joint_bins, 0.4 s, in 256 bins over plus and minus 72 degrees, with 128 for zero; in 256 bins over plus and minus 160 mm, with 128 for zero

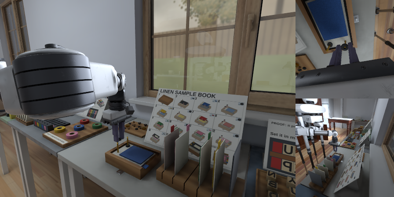R joints 84 100 -90 129 -83 83 -51, 592 -121 107, 1 1 -100, -100 -9 -1, 19. Torso joints 606. Base. Camera 222 -593 392, 74 64 -21, 65 -76 -1

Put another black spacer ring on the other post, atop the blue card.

128 127 127 130 126 126 130 33 128 128 128 128
